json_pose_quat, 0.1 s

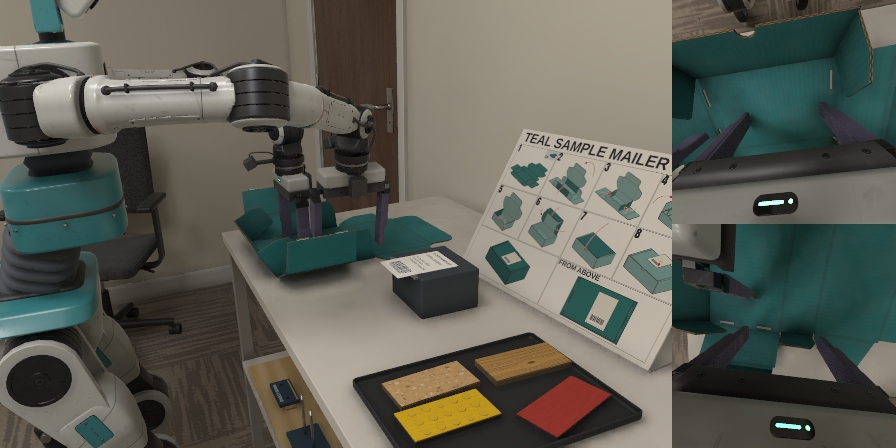R 554 -132 48, -2 14 -99, 100 -2 -2, 128. L 480 8 15, 1 0 -100, 2 100 0, 127. Base. Camera 146 -1130 462, 34 88 -33, 93 -37 -5
{"right": {"position": [0.554, -0.132, 0.048], "rotation": [0.058, -0.711, -0.699, -0.043], "gripper": 0.128}, "left": {"position": [0.480, 0.008, 0.015], "rotation": [0.003, 0.010, 1.000, 0.000], "gripper": 0.127}, "base": [0.000, 0.000, 0.000]}

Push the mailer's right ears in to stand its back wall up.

{"right": {"position": [0.555, -0.132, 0.029], "rotation": [0.058, -0.711, -0.700, -0.044]}, "left": {"position": [0.480, 0.008, -0.005], "rotation": [0.002, 0.010, 1.000, 0.000], "gripper": 0.128}}
